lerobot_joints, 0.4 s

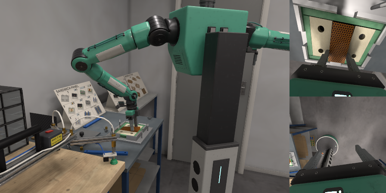R joints 110 111 -97 137 -86 103 -133, 285 -488 462, 0 0 -100, -35 -94 0, 110. L joints 42 63 -101 115 -132 51 121, 298 300 53, -8 -11 -99, 82 -57 0, 54. Torso joints 920. Base. Camera -882 582 550, 93 -28 -24, -28 -96 2
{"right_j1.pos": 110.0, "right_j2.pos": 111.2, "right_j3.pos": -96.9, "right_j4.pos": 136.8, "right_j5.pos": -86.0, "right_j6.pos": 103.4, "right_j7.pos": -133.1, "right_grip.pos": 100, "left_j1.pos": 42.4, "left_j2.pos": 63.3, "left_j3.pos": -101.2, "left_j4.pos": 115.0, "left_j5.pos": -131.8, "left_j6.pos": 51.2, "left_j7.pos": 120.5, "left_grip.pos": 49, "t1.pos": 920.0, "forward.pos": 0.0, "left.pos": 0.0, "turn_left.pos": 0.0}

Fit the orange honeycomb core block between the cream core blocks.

{"right_j1.pos": 110.1, "right_j2.pos": 111.2, "right_j3.pos": -96.9, "right_j4.pos": 136.8, "right_j5.pos": -86.0, "right_j6.pos": 103.4, "right_j7.pos": -133.1, "right_grip.pos": 100, "left_j1.pos": 41.7, "left_j2.pos": 62.6, "left_j3.pos": -101.0, "left_j4.pos": 115.0, "left_j5.pos": -135.2, "left_j6.pos": 52.6, "left_j7.pos": 123.0, "left_grip.pos": 40, "t1.pos": 920.0, "forward.pos": 0.0, "left.pos": 0.0, "turn_left.pos": 0.0}
